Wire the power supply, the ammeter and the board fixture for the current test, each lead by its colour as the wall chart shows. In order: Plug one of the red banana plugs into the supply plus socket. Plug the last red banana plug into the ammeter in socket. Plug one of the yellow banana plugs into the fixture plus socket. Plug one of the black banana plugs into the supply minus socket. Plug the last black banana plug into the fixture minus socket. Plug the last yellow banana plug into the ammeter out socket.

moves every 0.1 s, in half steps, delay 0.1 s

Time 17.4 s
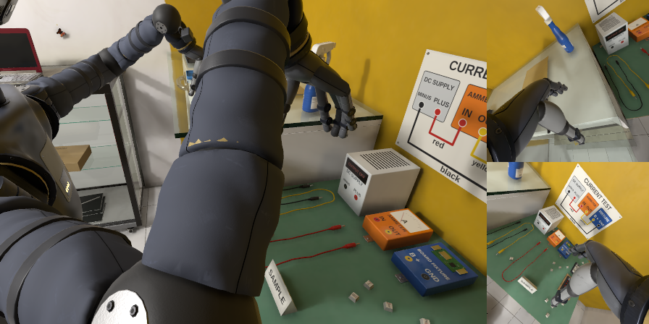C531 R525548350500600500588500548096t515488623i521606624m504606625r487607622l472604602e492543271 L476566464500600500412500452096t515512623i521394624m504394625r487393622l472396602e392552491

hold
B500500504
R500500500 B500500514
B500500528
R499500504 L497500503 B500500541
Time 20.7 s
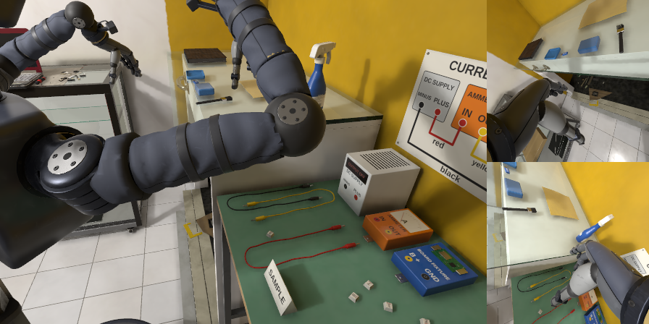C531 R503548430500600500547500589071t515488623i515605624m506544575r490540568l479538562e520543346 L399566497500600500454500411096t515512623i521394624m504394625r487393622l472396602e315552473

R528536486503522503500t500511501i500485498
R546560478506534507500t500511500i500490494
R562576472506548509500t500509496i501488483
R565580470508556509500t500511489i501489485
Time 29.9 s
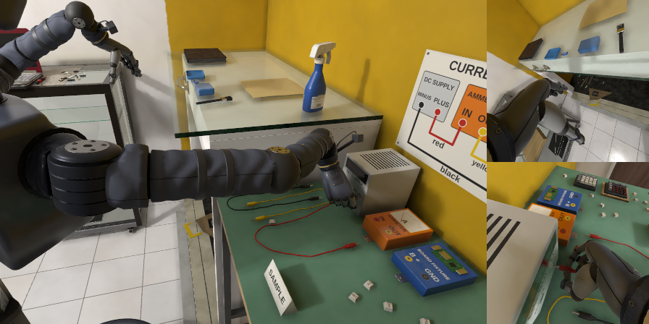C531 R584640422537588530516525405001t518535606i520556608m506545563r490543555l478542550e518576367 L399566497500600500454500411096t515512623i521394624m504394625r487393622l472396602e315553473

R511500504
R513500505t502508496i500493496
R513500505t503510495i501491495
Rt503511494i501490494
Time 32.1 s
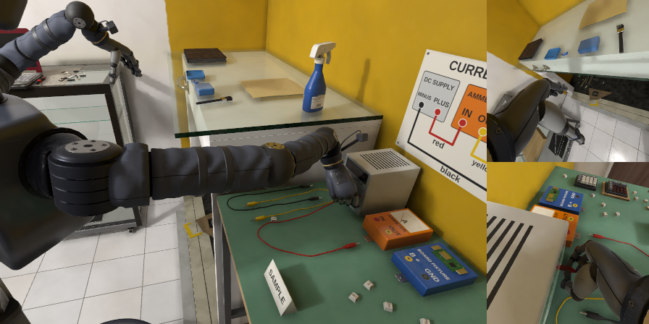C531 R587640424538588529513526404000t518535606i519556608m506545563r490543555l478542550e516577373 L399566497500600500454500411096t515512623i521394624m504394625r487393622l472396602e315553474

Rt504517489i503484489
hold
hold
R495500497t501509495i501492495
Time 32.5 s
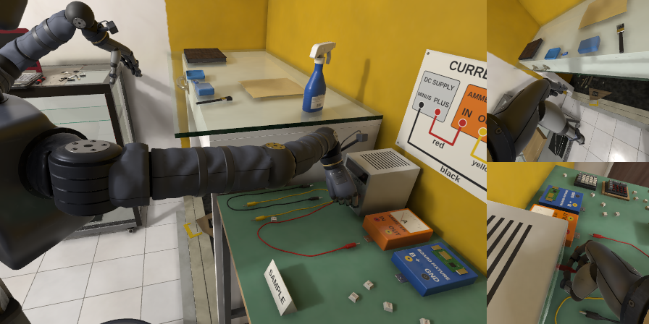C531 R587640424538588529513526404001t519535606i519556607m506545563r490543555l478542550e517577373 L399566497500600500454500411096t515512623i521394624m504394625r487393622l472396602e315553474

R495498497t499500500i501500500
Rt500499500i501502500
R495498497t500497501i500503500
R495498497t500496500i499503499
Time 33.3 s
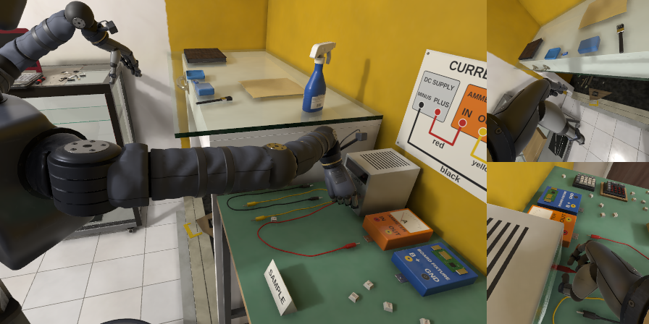C531 R585638423537588529513526404011t518528607i518564608m506544566r490542558l478541552e517576370 L399566497500600500454500411096t515512623i521394624m504394625r487393622l472396602e315553473

R478448482504490501500m500500505r500498504
R476430473509476504500m500499504l500500502
R472414463513462505500
R470406455518452508500r500500502l500500502
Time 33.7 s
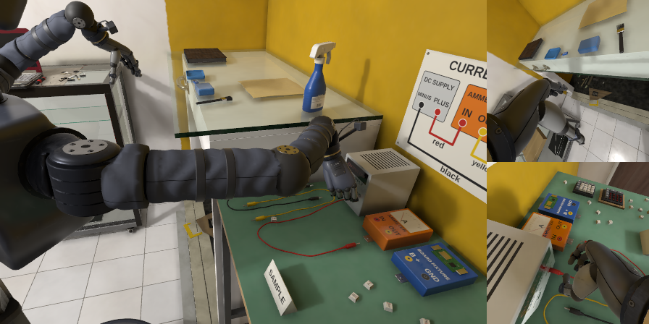C531 R581627419534587535522529407011t517529606i518565608m506544573r490539563l478540556e522570356 L399566497500600500454500411096t515512623i521394624m504394625r487393622l472396602e315553473

R471404453521446512500m500500501l500500502
R471402453519444512500r500501501
R472402455517444515500r500501501l501500501
R473404459516446515500
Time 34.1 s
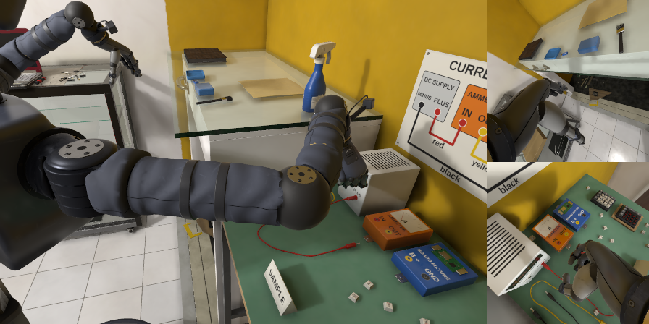C531 R573605410510582556552544427010t517529606i518565608m506543574r490539565l478540559e521565329 L399566497500600500453500411096t515512623i521394624m504394625r487393622l472396602e315553474

R475410460514452515500
R481428467509466512500
R487450476506478507500
R492476490
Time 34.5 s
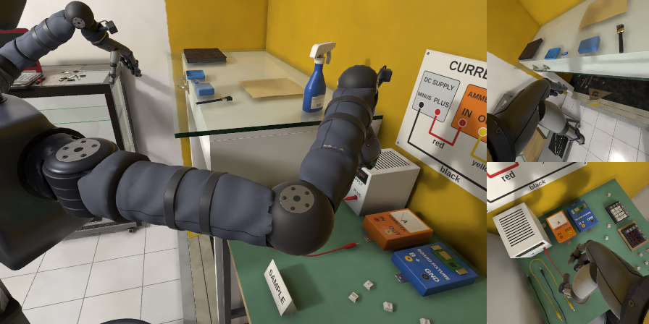C531 R566586401481576562568556453010t517529606i518565608m506543574r490540566l479540559e519563318 L399566497500600500454500411096t515512623i521394624m504394625r487393622l472396602e315553474

hold
R500500502
hold
hold
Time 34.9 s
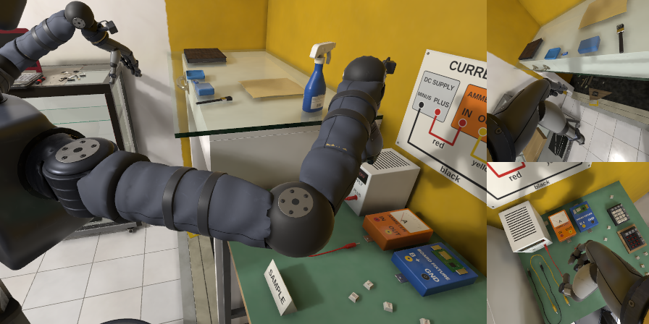C531 R565583400477575562570557457010t517529606i518565608m506543574r490540566l479540559e518562317 L399566497500600500454500411096t515512623i521394624m504394625r487393622l472396602e315553473

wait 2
R497502505500498502500
R494504511505496503500
R492506518509496504500
R487508523511496506500
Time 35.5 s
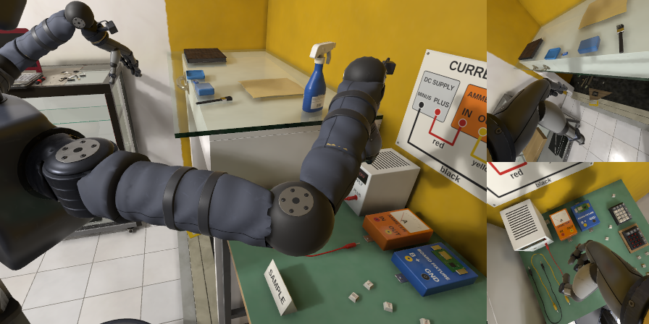C531 R565583401475574563569559459010t517529606i518565608m506543574r490540566l479540559e518562318 L399566497500600500454500411096t515512623i521394624m504394625r487393622l472396602e315553473

R481510533514496507500
R478512540518494508500
R473512545523494509500
R469512548525494513500
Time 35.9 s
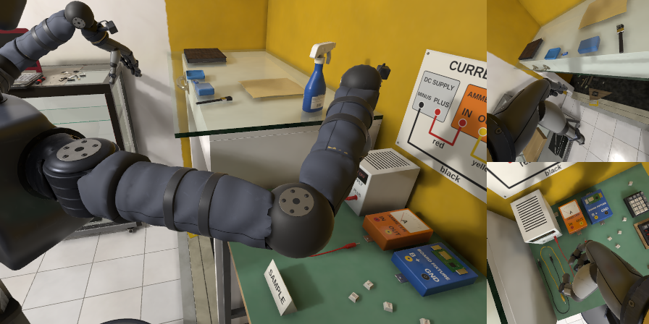C531 R561585409469565570567567468010t517529606i518565608m506543574r490540566l479540559e518563317 L399566497500600500454500411096t515512623i521394624m504394625r487393622l472396602e315553473

R464510551528496516500
R460510554531498520500
R461506556534500523500
R463502555535502527500
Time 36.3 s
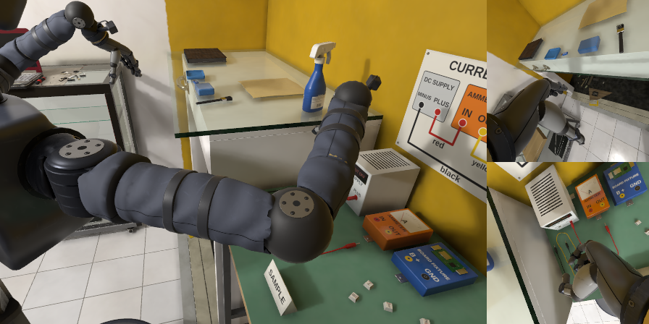C531 R552587421460544580559579485010t517529606i518565608m506543574r490540566l479540559e518564317 L399566497500600500454500411096t515512623i521394624m504394625r487393622l472396602e315553473

R462498553537506531500
R468494550540512534500
R475488544541516538500
R484482540540522543500e497514495 Le500500502
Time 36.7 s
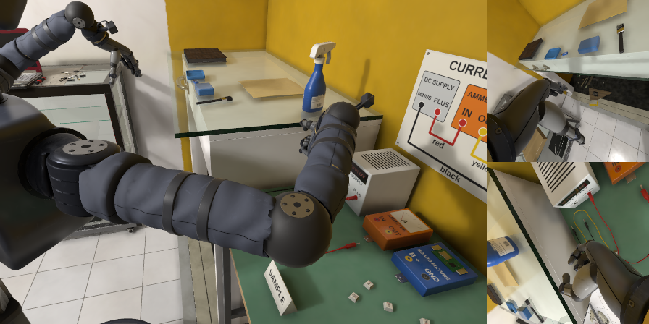C531 R544585433458510590539592508010t517529606i518565608m506543574r490540566l479540559e518566316 L399566497500600500454500411096t515512623i521394624m504394625r487393622l472396602e315553473

R497476535541528546500e497516495 Le500500502
R510472528542532550500e495510495
R525466519542536552500e495508495
R537464510540540553500e498512498
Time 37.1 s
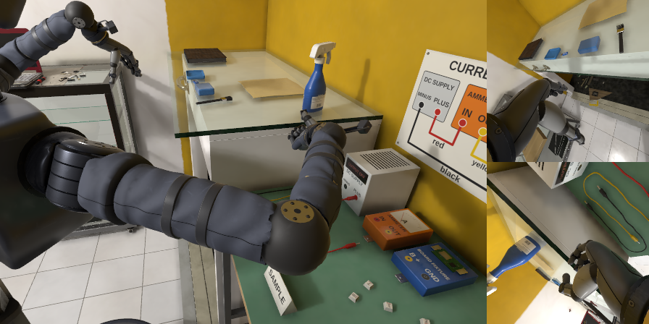C531 R544579441481470593510594533010t517529606i518565608m506543574r490540566l479540559e518568315 L399565497500600500453500411096t515512623i521394624m504394625r487393622l472396602e315553474

R544468507536542554500e498516500
R547472502533542556500
R549478498532542561500
R547488492530538561500
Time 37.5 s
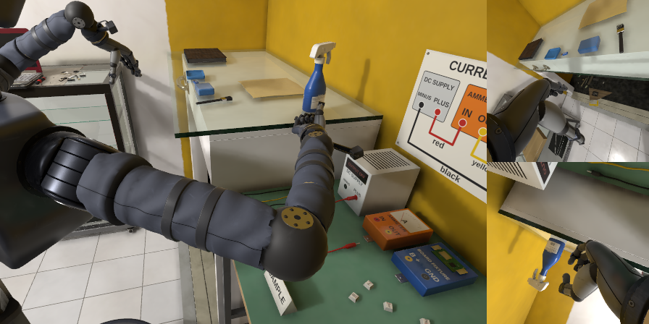C531 R556570442528446580487580558010t517529606i518565608m506543574r490540566l479540559e517571315 L399566497500600500454500411096t515512623i521394624m504394625r487393622l472396602e315553474

R540498485525534560500e498538511
R537506480521530557500e495542507
R531518473518526555500e492544502
R529530465516524556500e487548499
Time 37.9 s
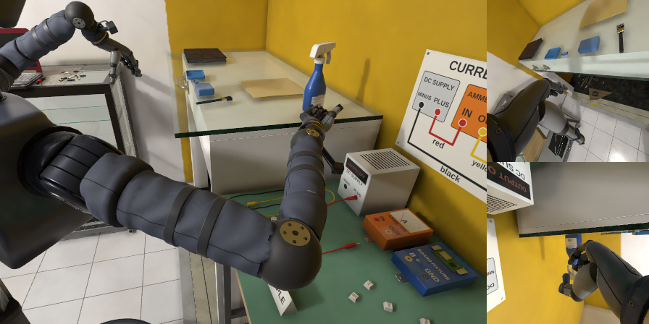C531 R567570438570456556474557577010t517529606i518565608m506543574r490540566l479540559e517579317 L399566497500600500454500411096t515512623i521394624m504394625r487393622l472396602e315553474

R526538460512524555500e485548495
R521544455509522553500e484544491
R515550448508520554500e481542486
R510552443506520554500e478540484
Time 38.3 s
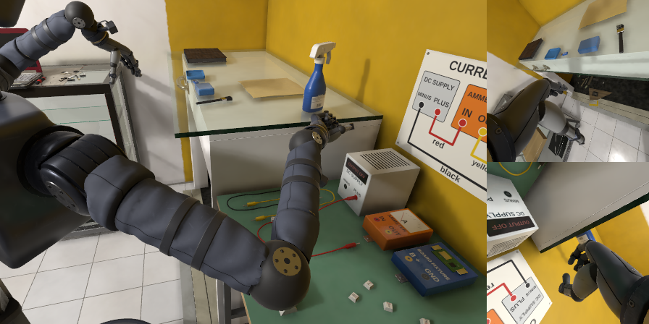C531 R573578430590482541469539587010t517529606i518565608m506543574r490540566l479540559e514589315 L399566497500600500454500411096t515512623i521394624m504394625r487393622l472396602e315553474

R504552442505518550500e477536480
R497552439504514546500e475536479
R493548438502512545500e475530477
R489542439501512543500e476522476
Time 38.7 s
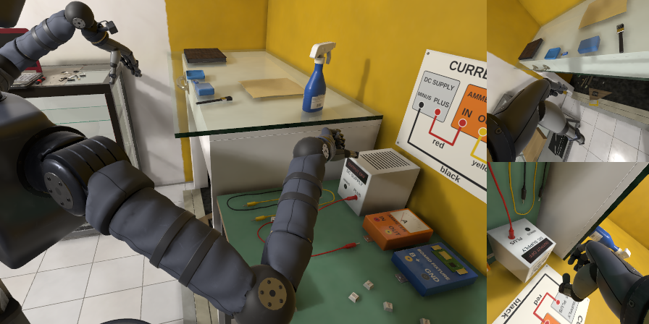C531 R574593415594522527468521593010t517529606i518565608m506543574r490540566l479540559e508597311 L399566497500600500454500411096t515512623i521394624m504394625r487393622l472396602e315553474

R485538440501510541500e476520474
R483532440500508537500e476518474
R479526443501506533500e476512474
R478522447500504529500e476510474
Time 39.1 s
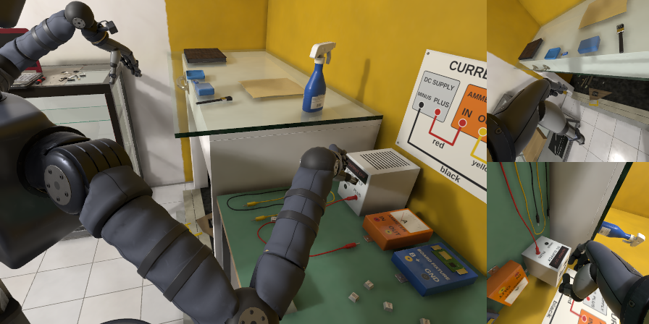C531 R571603401584550521470510595010t517529606i518565608m506543574r490540566l479540559e503602305 L399566497500600500454500411096t515512623i521394624m504394625r487393622l472396602e315553474

R479516451499504525500e478508476
R480512455499504523500e484504481
R481510461500502518500e484502481
R485508467499502516500e484504483
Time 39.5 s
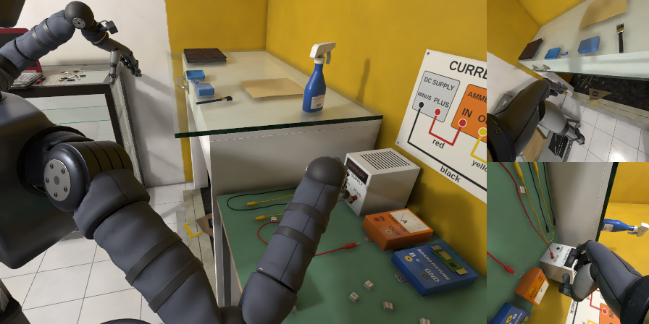C531 R565608390573566519471504596010t517529606i518565608m506543574r490540566l479540559e497604299 L399566497500600500454500411096t515512623i521394624m504394625r487393622l472396602e315553474

R485506470499500515500e489500486
R487504476500500510500e489498486
R490502482499502506500
R496500489499500504500
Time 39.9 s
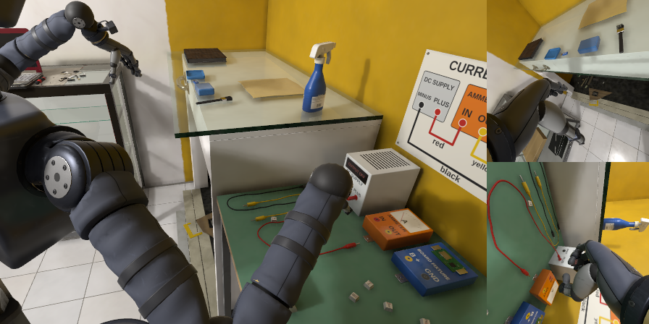C531 R562610383566573519472500596010t517529606i518565608m506543574r490540566l479540559e494605296 L399566497500600500454500411096t515512623i521394624m504394625r487393622l472396602e315553474

hold
R500500500
hold
hold
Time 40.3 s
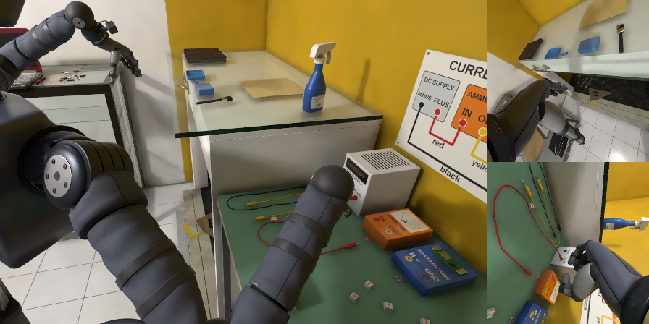C531 R561610381564574519471500596010t517529606i518565608m506543574r490540566l479540559e494605295 L399566497500600500454500411096t515512623i521394624m504394625r487393622l472396602e315553474

R513518503
R530540508
R548562512500502502500
R556578514
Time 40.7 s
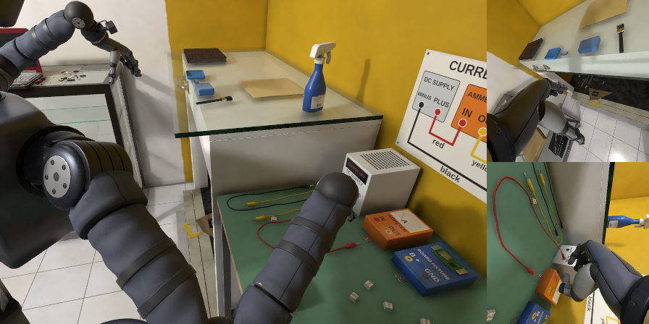C531 R565616383564574519472500596010t517529606i518565608m506543574r490540566l479540559e494605296 L399566497500600500454500411096t515512623i521394624m504394625r487393622l472396602e315553474

R550588512
R534588507
R515572505
R504552501
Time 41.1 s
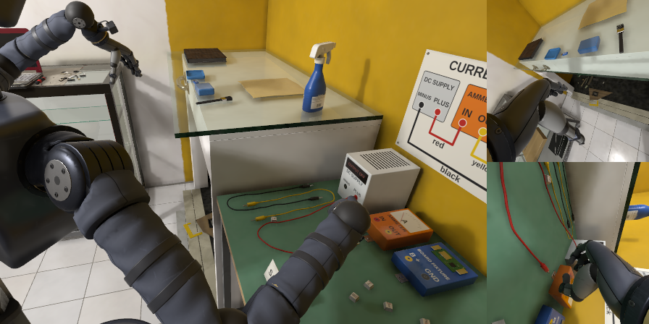C531 R575635385564575518472500596010t517529606i518565608m506543574r490540566l479540559e496607301 L399566497500600500454500411096t515512623i521394624m504394625r487393622l472396602e315553474

R500528500
hold
hold
hold
R506512501
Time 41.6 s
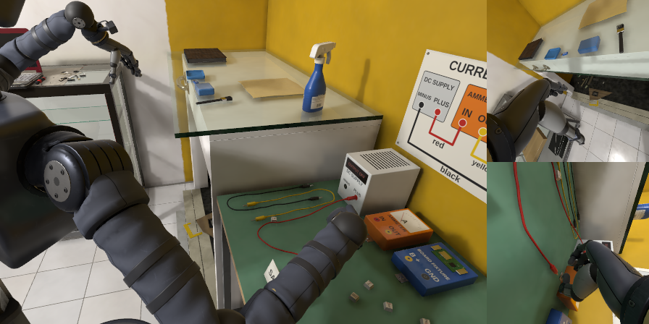C531 R575640385564575518472500596010t517529606i518565608m506543574r490540566l479540559e495610302 L399566497500600500454500411096t515512623i521394624m504394625r487393622l472396602e315553474

R513524501502498498500
R513530503
R507532503500498500500
R502528502
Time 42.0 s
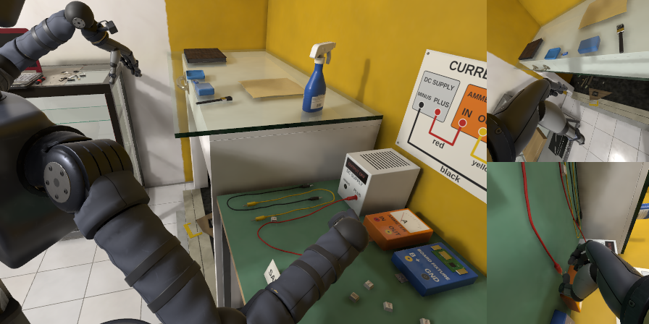C531 R577644385564574520471500596010t517529606i518565608m506543574r490540566l479540559e495611304 L399566497500600500454500411096t515512623i521394624m504394625r487393622l472396602e315553474

R500524500
R500516500
R500510500
R500504500
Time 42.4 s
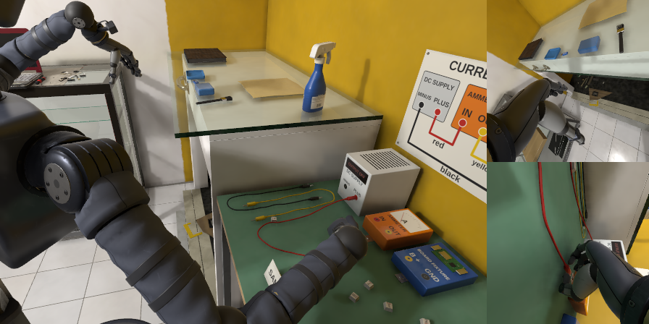C531 R578650386564574520471500596010t517529606i518565608m506543574r490540566l479540559e495613305 L399566497500600500454500411096t515512623i521394624m504394625r487393622l472396602e315553474

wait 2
Rt500505500i500496500
hold
Ri501495500
Ri501495500
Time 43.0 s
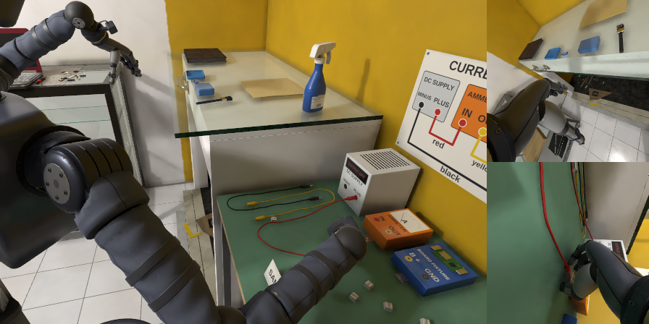C531 R578650386564574520471500596006t517532606i518563607m506543574r490540566l479540559e494613306 L399566497500600500454500411096t515512623i521394624m504394625r487393622l472396602e315553474

hold
Rt500501500i500496500
Rt500502500i500496500
Rt501499500i500499500
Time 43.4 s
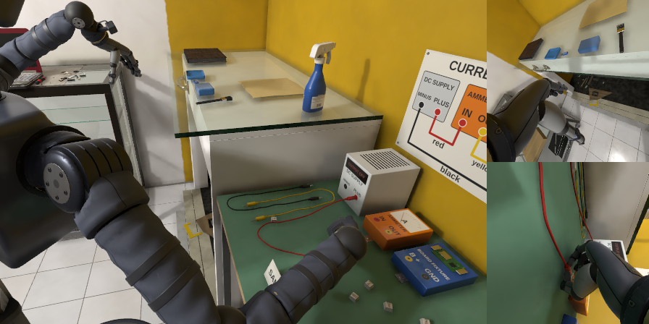C531 R578650386564574520471499596002t517534606i518559607m506543574r490540566l479540559e495613306 L399566497500600500454500411096t515512623i521394624m504394625r487393622l472396602e315553474

Rt501501499i500498499m500500499r500500499l500500499
Rt501504497i501496497m500500497r500500497l500500497
Rt501505497i501495497
Rt501505498i501494498m500500497r500500497l501500498
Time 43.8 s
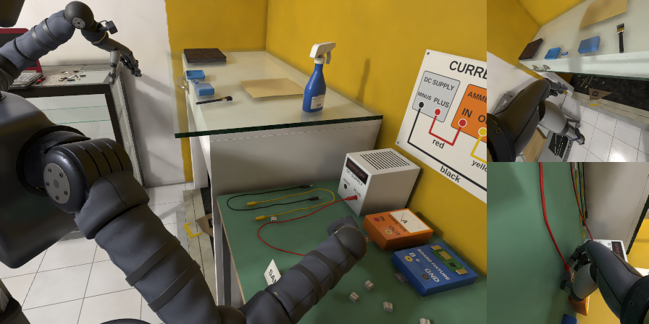C531 R578650386564574520471500596001t517534606i518558607m506543573r490540565l479540558e495613306 L399566497500600500454500411096t515512623i521394624m504394625r487393622l472396602e315553474

Rm500500497r500500497l501501498
Rm500500497l501501498
Rm500500497r500500497l500500498
R500494498t501510495i502491495m500500497l500500498
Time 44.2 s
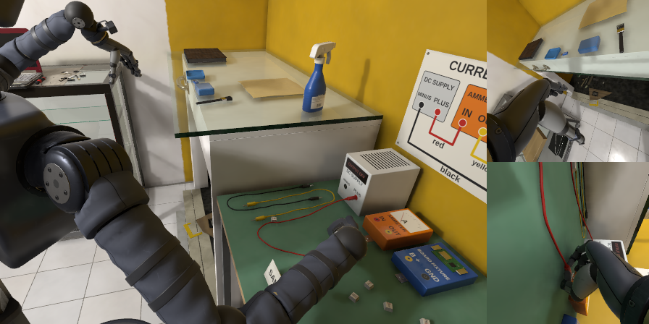C531 R578650386564574520471500596001t517534606i518558607m507543569r490540561l479540555e495613306 L399566497500600500454500411096t515512623i521394624m504394625r487393622l472396602e315553474

R500474498t502515492i503486492m500500497r500501498l500500498
R500458500498506502500i503487492m500500497r500501498l500501498
R498456500498518509500t501510495i502490495r500501498e515472486
R498460500497532515500t500508496i501492496m500501498l500501499
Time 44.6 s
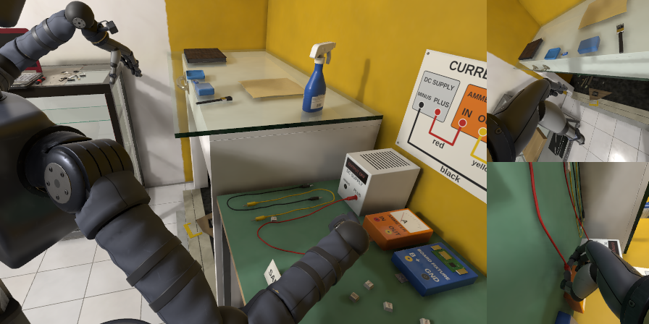C531 R578645385564575518473500596001t518534606i518557608m507544565r490541558l479541552e496611304 L399566497500600500454500411096t515512623i521394624m504394625r487393622l472396602e315553474

R500464500496540521500r499501499l500501499
R500470498499546523500m500501499
R498470500501548524500r500501499
R498470500503548524500
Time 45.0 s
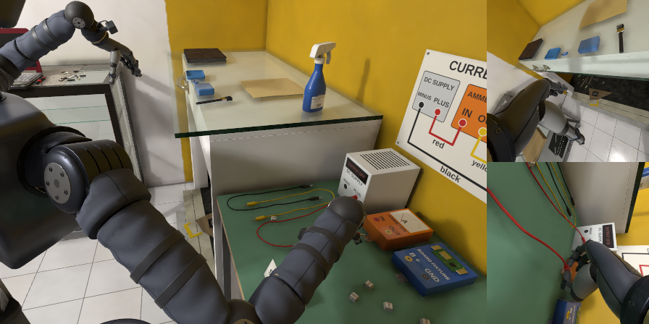C531 R577638385557582502496500600001t517534606i518557608m507544563r490541557l478542551e500606304 L399566497500600500454500411096t515512623i521394624m504394625r487393622l472396602e315553474

R500472500505548523500
R500476500507546523500
R500474500509546523500
R502476502511548520500
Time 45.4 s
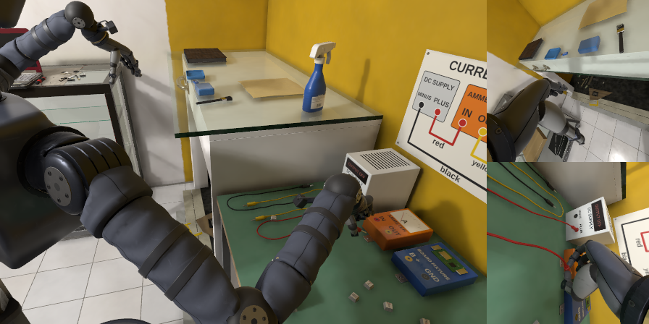C531 R576632384536592486537500593001t517534606i518557608m507545563r490542556l478542551e503604308 L399566497500600500454500411096t515512623i521394624m504394625r487393622l472396602e315553474

R502476502512548520500
R503476503514546519500
R505478503516546517500
R507480505518546517500
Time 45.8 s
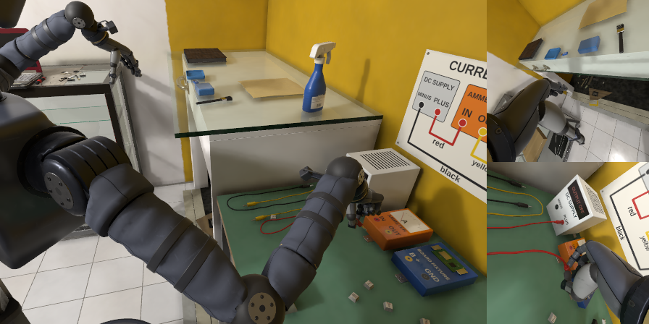C531 R576626384516598486568500574001t517534606i518557608m507545563r490542556l478542551e507603313 L399566497500600500454500411096t515512623i521394624m504394625r487393622l472396602e315553474

R507480505519546514500
R510480506519548512500
R510484508521548510500
R512486508522546507500
